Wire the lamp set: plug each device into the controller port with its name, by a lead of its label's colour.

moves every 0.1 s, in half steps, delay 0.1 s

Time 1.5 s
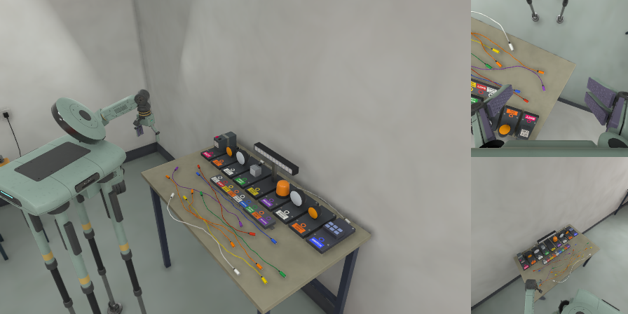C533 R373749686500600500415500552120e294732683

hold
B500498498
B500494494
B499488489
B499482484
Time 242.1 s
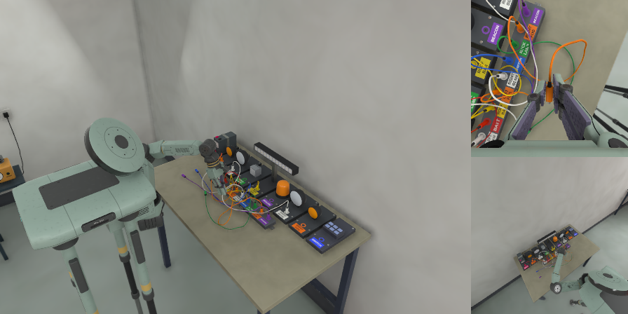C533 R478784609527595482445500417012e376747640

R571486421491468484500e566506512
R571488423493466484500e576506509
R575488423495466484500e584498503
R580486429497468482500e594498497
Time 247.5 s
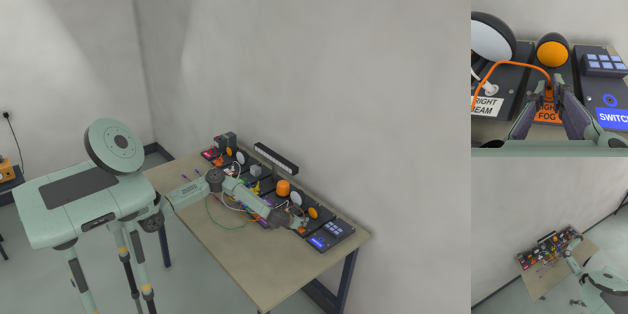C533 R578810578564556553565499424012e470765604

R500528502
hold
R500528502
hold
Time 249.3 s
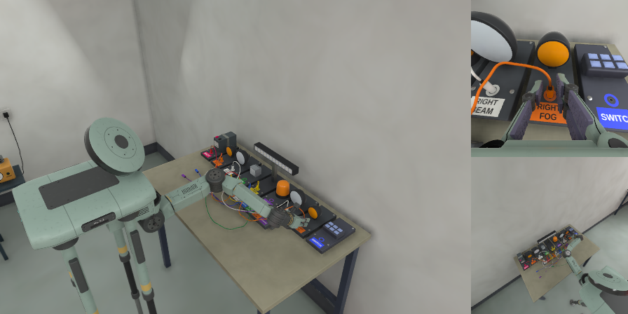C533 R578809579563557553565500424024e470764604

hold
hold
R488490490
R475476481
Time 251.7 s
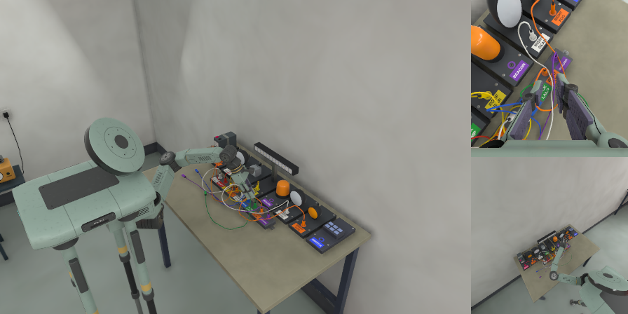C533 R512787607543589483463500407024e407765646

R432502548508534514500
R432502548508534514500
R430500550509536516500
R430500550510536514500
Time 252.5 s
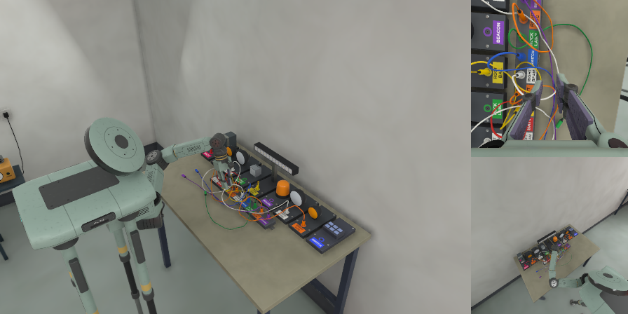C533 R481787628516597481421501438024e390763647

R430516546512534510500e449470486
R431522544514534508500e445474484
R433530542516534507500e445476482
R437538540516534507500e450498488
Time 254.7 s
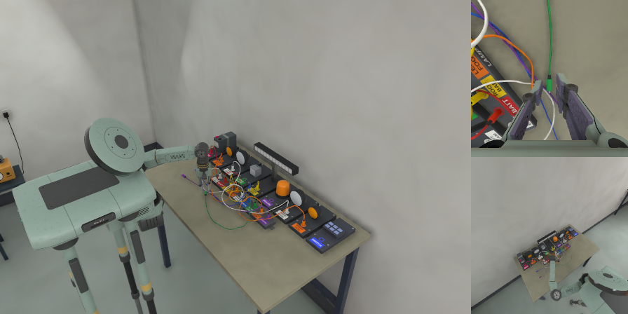C533 R451810647500600500401500487024e362764641

R500536500
R500534500
R500526500
R500518500
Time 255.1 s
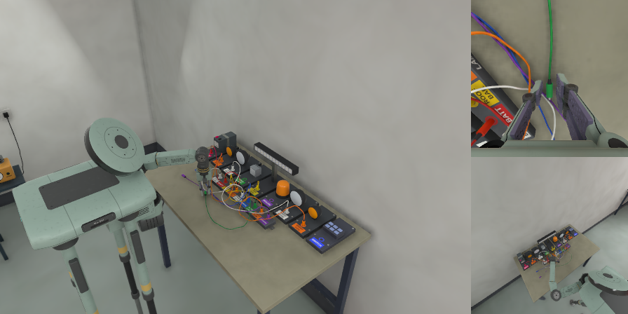C533 R451816648500600500401500487024e362768641

R500510500
hold
hold
R500500500500500500476
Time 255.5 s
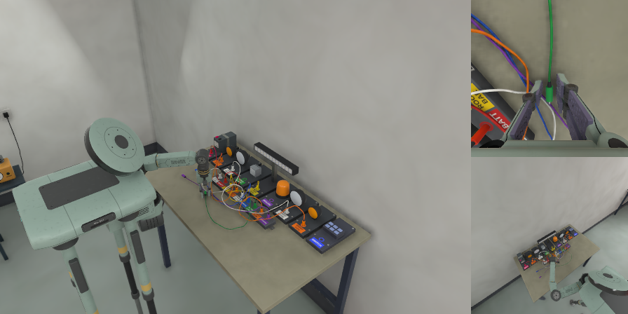C533 R451819648500600500401500487024e361769642

hold
hold
hold
hold
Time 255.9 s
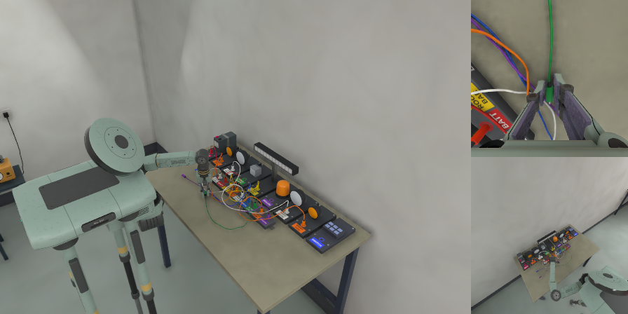C533 R451819648500600500401500487014e361769642

hold
hold
hold
hold
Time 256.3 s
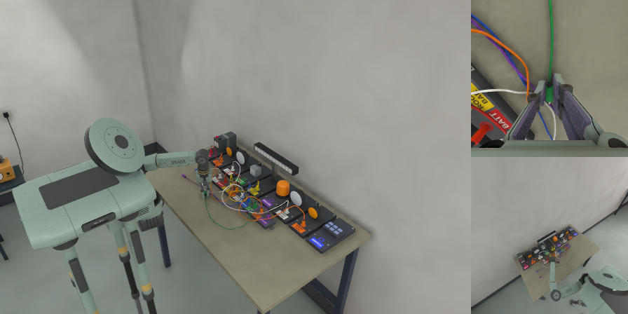C533 R451819648500600500401500487012e361769642

hold
R504484504
R510466506498498500500
R514450508492492500500
R518442511486484498500
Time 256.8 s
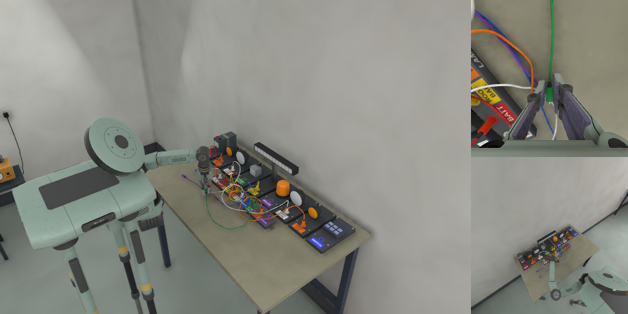C533 R452814648500600499401500486012e363767642

R525436517482476495500e522468501
R529438521480472495500e524452497
R535438523480472493500e530458499
R539444525480472493500
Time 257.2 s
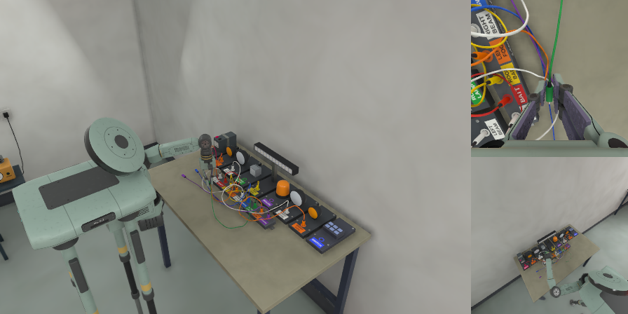C533 R458800652505599485405500468012e368760642

R543448531480472491500
R547454532482472489500
R551462534482472489500
R555466536482470487500
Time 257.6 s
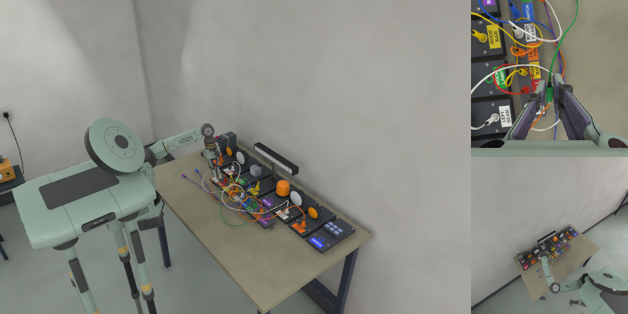C533 R466791658515595473413500451012e376757643

R555474536484470487500
R557478538485472484500
R559482538485472484500
R561486538485470482500
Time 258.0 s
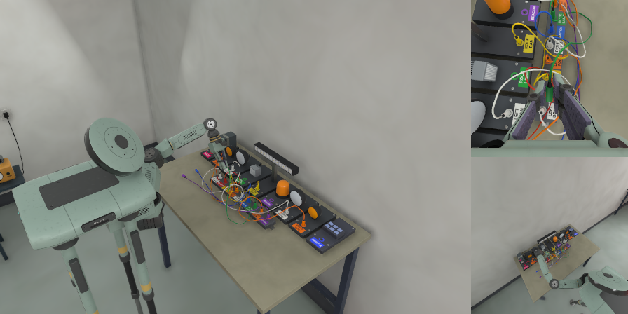C533 R480784667533588465427500432012e385758645

R559496536487472482500
R559504534487472482500
R561516530487470480500
R559528526489470480500
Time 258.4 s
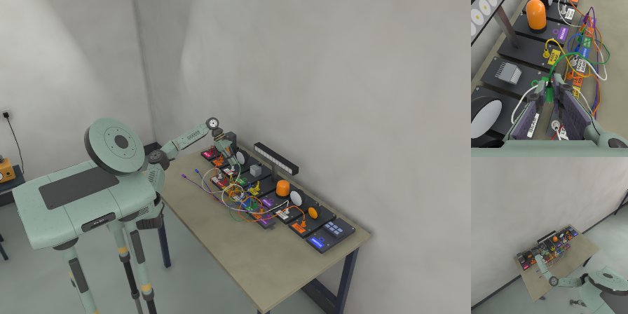C533 R494783675551579465443499418012e392762647

R553540518491470478500
R544550510493472480500
R536558505493472480500e462554503
R528556499493476480500e458550499
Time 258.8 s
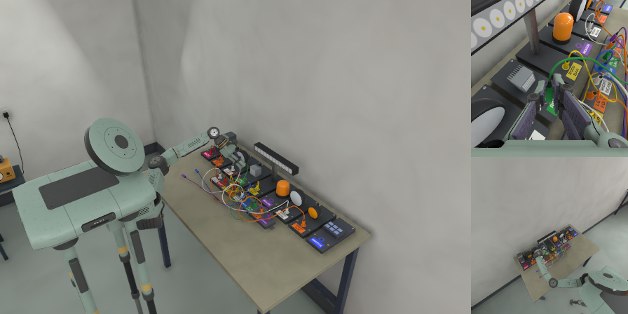C533 R505792678568568473463500407012e390772648

R522554495495482484500
R518550493498488490500
R512538494
R508524498
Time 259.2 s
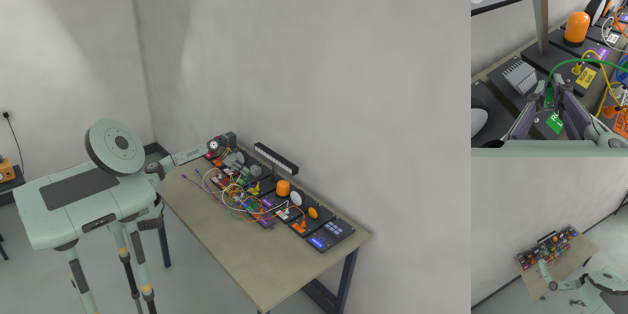C533 R510804678577560480474500403012e384782648

R504512500
hold
hold
hold
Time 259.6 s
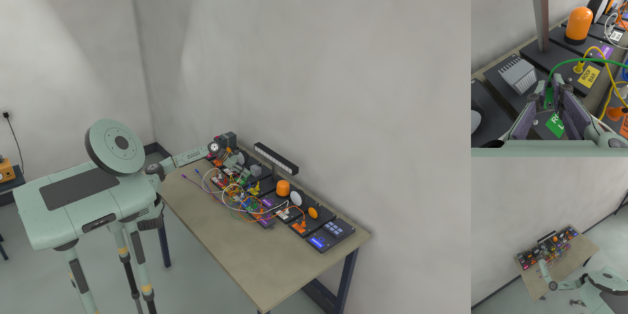C533 R510806678577560480474500403012e384784648

hold
hold
hold
hold
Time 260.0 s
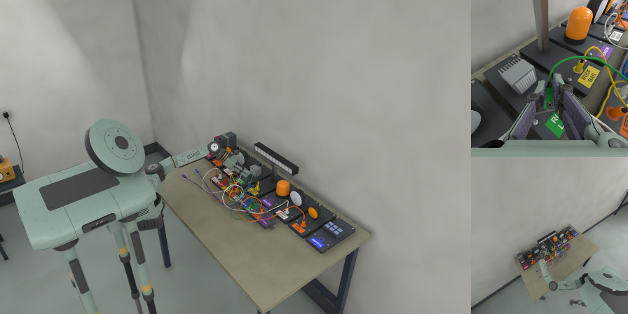C533 R510806678577560480474500403012e384784648

hold
hold
R500508498
R502514496
R502518498
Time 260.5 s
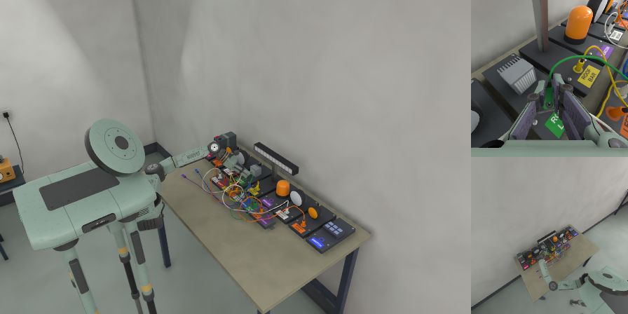C533 R511807677577560480474500403012e384784648

R500514500
R498510502
R498508502
R496510502
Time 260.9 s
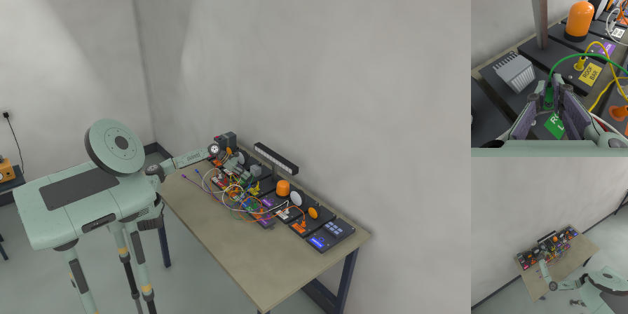C533 R511809677578560480474501403012e384785648

R494510502
R490508502
R486508504
R482508505e490494498
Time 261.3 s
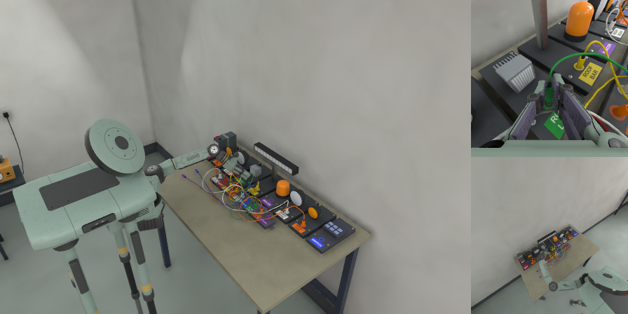C533 R510809677578559480474501403012e383786648

R478508507e488490498
R478510507
R482512507
R488512504
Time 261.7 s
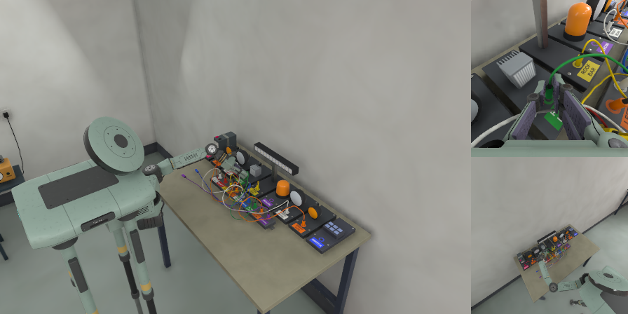C533 R507808678579558480474501403013e381786647

R490512504
hold
hold
hold
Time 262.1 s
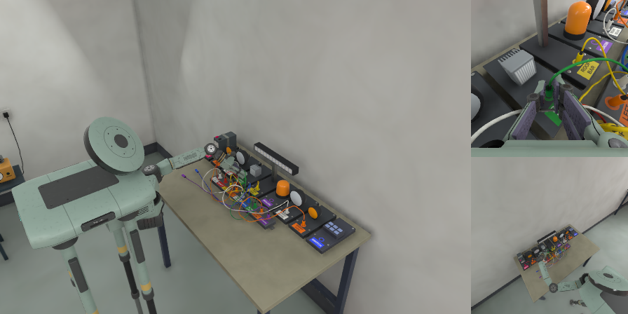C533 R506808678578559480474501403012e380786647

R500516502
R500522500
R500526500
R500530500
R500530500
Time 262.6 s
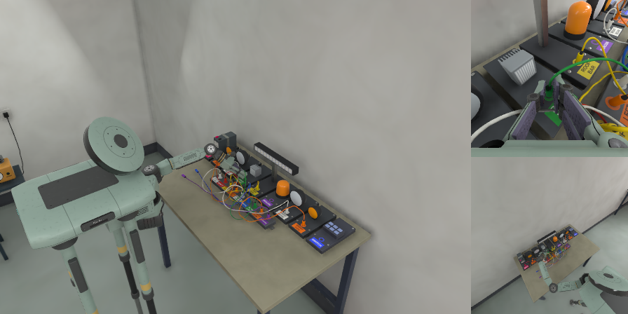C533 R506809678579558480474501403012e380786647

R502530500
R502528500
hold
hold
